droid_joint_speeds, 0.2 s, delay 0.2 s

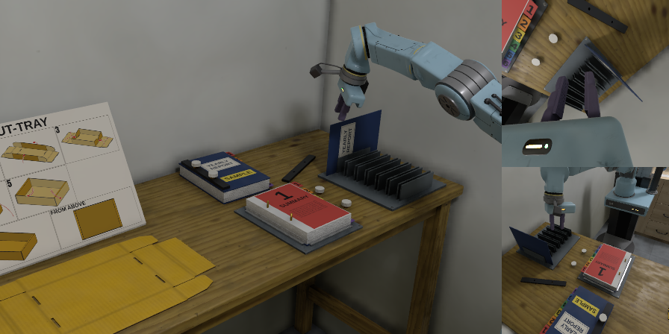R joints -4 64 -39 32 16 87 80, 816 -60 1019, 30 3 -95, 81 -54 24, 27. Torso joints 515. Base. Camera -179 1120 1531, 68 -60 -41, -65 -76 3

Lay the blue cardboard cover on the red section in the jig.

[0.31, 0.08, 0.29, -0.13, 0.15, -0.53, -0.93, 0.63, 0.001, 0.000, 0.000, 0.00]
